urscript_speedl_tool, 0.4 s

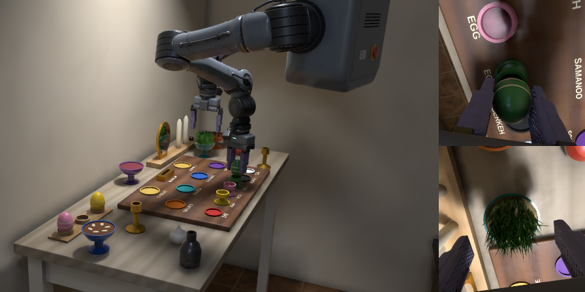R -19 512 1888, 0 100 0, 95 0 -31, 94. L 95 550 1541, 0 100 0, -76 0 65, 41. Base. Camera 634, 2 30 95, 100 -7 0

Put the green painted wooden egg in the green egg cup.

speedl(in_tool([0.001, 0.000, 0.124, 0.00, 0.00, 0.00]), a=5) # right
rq_move(0) # right
speedl(in_tool([0.001, -0.001, 0.025, 0.00, 0.00, 0.00]), a=5) # left
rq_move(155) # left
set_base([0.000, 0.000, 0.000])
